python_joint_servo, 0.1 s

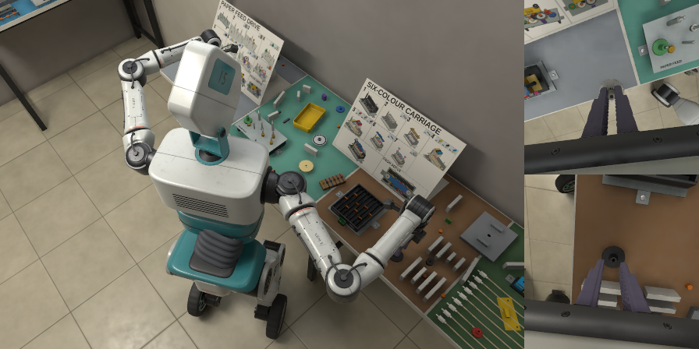R joints 91 144 -85 115 -88 96 -85, 63 -601 867, 0 0 -100, 83 -55 0, 27. L joints 110 30 -105 78 108 -89 2, 535 177 934, 0 0 -100, -69 -72 0, 12. Torso joints 274. Base. Camera -596 -405 2150, 53 20 -82, 28 -96 -6
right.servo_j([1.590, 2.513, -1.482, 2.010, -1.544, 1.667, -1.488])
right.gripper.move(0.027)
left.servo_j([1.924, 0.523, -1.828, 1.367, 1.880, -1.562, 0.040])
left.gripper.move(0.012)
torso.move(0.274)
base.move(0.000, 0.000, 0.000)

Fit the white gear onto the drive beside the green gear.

right.servo_j([1.591, 2.513, -1.486, 2.010, -1.545, 1.664, -1.489])
left.servo_j([1.945, 0.452, -1.819, 1.424, 1.914, -1.548, 0.161])
left.gripper.move(0.000)
torso.move(0.275)
